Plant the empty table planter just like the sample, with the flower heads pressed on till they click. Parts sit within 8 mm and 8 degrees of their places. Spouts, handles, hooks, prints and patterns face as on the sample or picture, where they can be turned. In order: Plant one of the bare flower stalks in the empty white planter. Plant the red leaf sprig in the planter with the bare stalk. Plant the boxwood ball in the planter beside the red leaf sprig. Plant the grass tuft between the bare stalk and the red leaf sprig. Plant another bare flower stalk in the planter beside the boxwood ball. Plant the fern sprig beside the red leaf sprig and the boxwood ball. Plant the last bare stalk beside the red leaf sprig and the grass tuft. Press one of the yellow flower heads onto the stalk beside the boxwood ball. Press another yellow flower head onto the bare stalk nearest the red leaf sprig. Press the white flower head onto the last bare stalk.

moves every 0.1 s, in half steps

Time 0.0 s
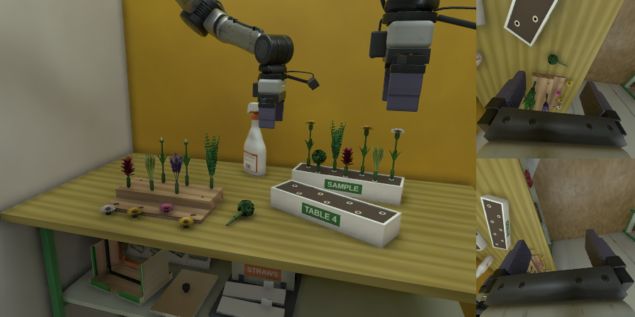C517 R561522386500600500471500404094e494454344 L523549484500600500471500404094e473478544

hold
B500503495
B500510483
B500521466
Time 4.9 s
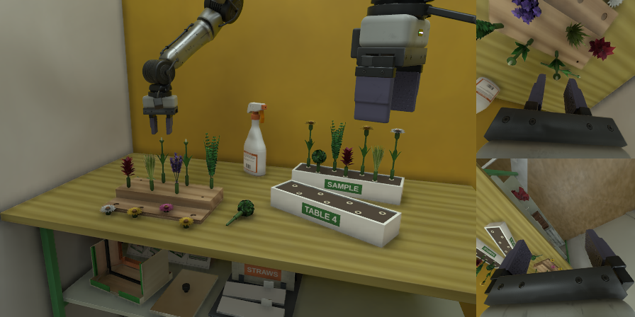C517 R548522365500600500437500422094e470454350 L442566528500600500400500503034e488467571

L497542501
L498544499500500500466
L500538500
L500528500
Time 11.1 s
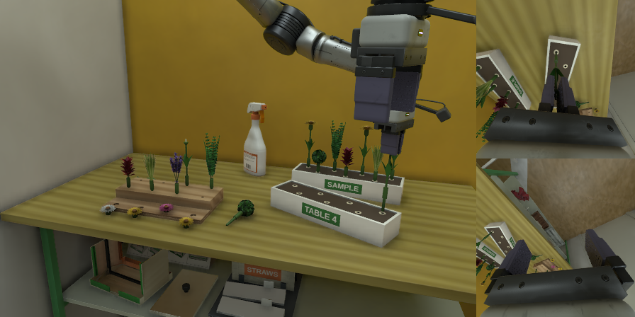C517 R548522365500600500437500422094e471454350 L593562465500600500427500432009e533490514

L500514500
L500514500
L500512500
hold
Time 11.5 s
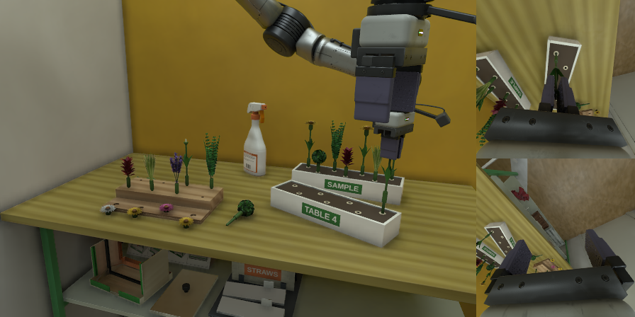C517 R548522365500600500437500422094e471454350 L593565465500600500427500432009e533491513

hold
L500502500
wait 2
L500510500
L498520499
L498526499
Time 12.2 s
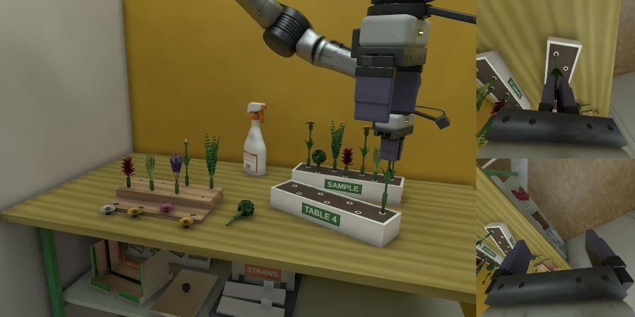C517 R548522365500600500437500422094e471454350 L594567465500600500427500432009e533492512

L498526499501500498500
L498526499
L497526501499500497500
L497522501
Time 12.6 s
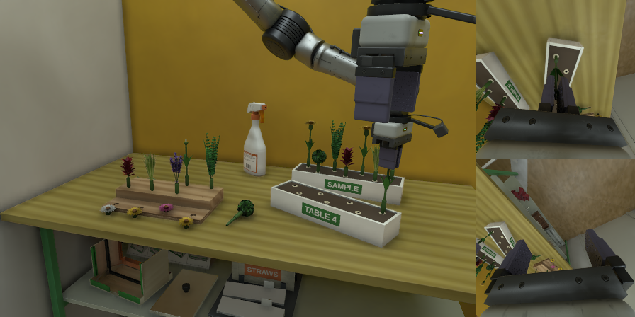C517 R548522365500600500437500422094e471454350 L593571465500600500427501432009e532494509

L498518499
L496520500
L493520501
hold
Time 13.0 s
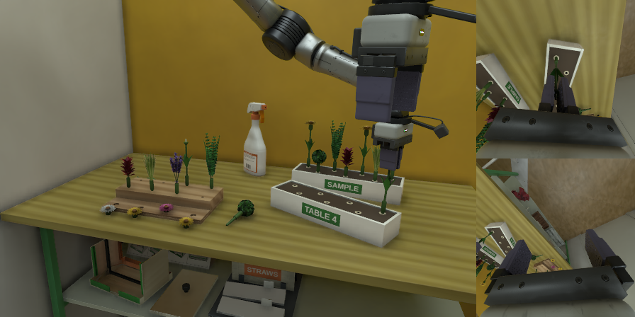C517 R548522365500600500437500422094e471454350 L594572465501600500427501432009e532494509

hold
L493512501
L492504502501502498521
hold
L496504503502500501500
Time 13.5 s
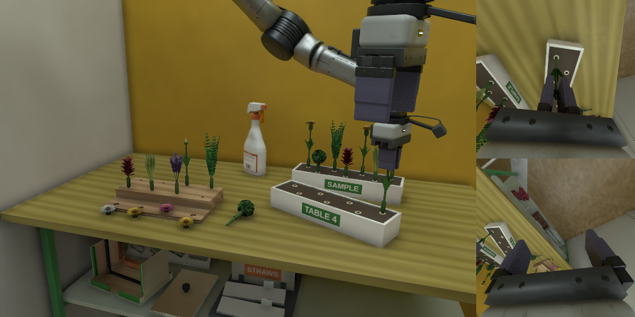C517 R548522365500600500437500422094e470454350 L593572465502600500426502432016e532494510

hold
L499498497
hold
L500500500
hold
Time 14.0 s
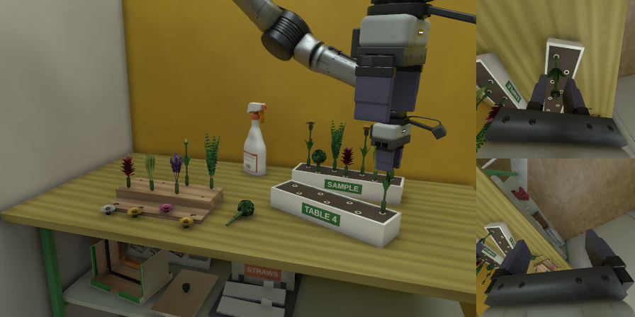C517 R548522365500600500437500422094e471454350 L593572465502600501427502432030e532494510

hold
hold
L500476500
L500454500
L501446503
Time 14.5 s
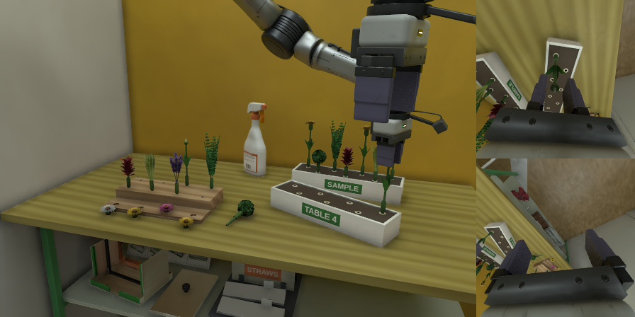C517 R548522365500600500437500422094e471454350 L593567465502600501427502432030e532492512

L493454501
L466464500
L438474501
L410488502
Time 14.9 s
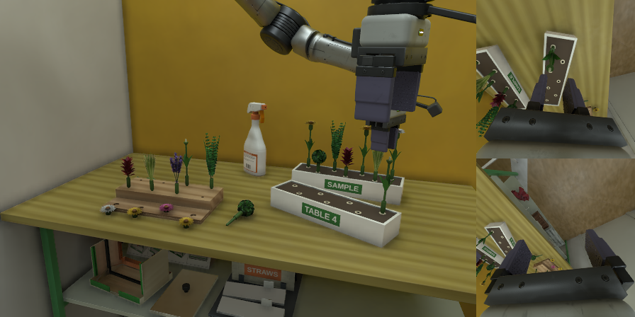C517 R548522365500600500437500422094e471454350 L589560465502600501427502432030e531490521

L395494500499500502500
L387500498
L386502500
L386504500
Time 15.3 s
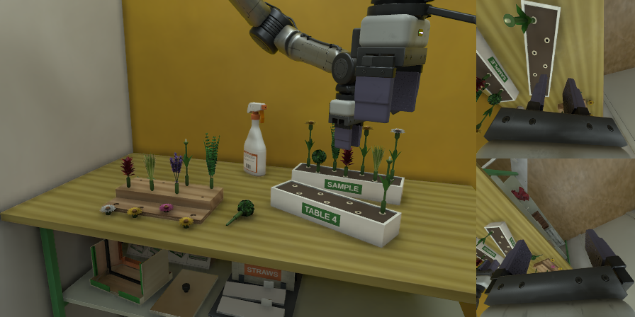C517 R548522365500600500437500422094e471454350 L564559465502600500427502432030e523490532

L388506501499500502535
L388506501e473500533
L388506501
L388506505
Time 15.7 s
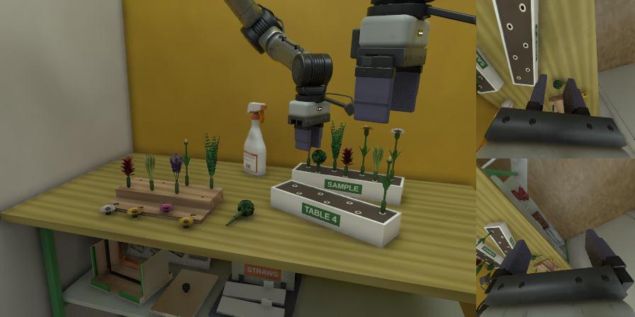C517 R548522365500600500437500422094e470455350 L540560465501600500427501432036e517490540

L387508507
L387508512
L389508515
L391508521
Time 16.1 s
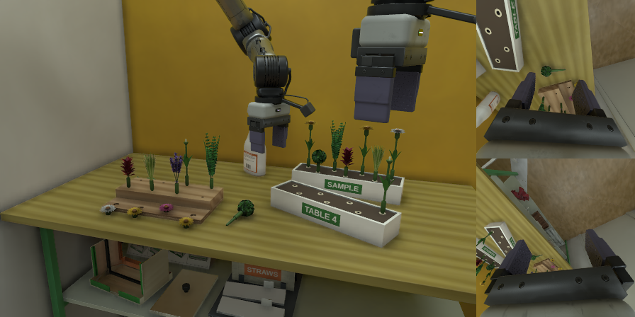C517 R548522365500600500437500422094e471455350 L517561467501600500427501432065e509492545

L392508523
L392508528
L392508532
L393506538
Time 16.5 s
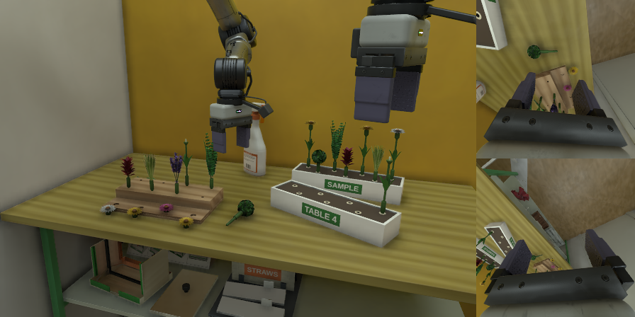C517 R548522365500600500437500422094e471455350 L494563473501600500427501432065e498492551

L396506541
L397508544
L397508547
L400506550
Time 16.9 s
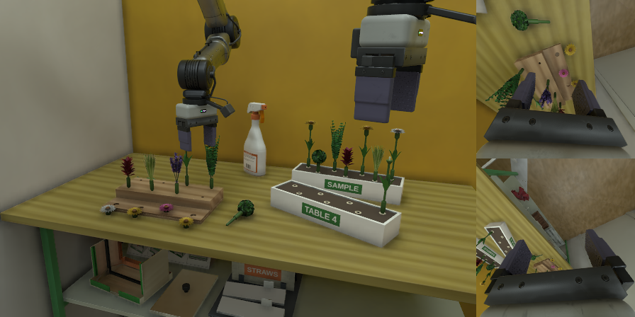C517 R548522365500600500437500422094e471455350 L473564482501600500427501432065e487490558

L402506556
L405506558e456472531
L406508561
L408510561
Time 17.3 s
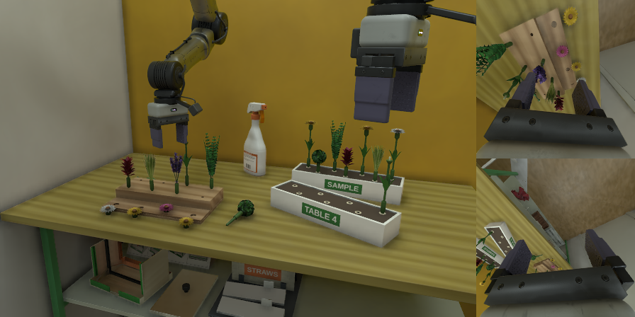C517 R548522365500600500437500422094e470454350 L453565494501600500427501432065e476485564

L405510562
L406512561499500502500
L408516561
L411522559e454484509
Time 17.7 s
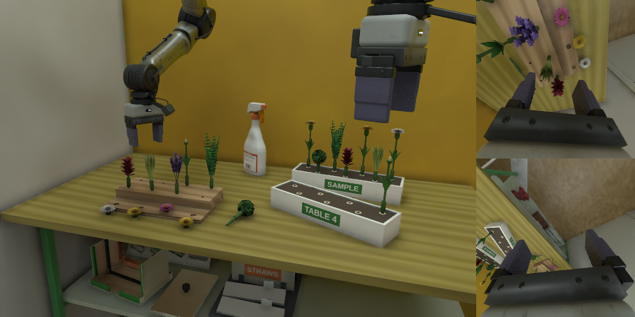C517 R548522365500600500437500422094e471455350 L433568507500600499427500432065e465479568

L415528556e466498500
L431534544e480512491
L450538534e483516489
L472536519
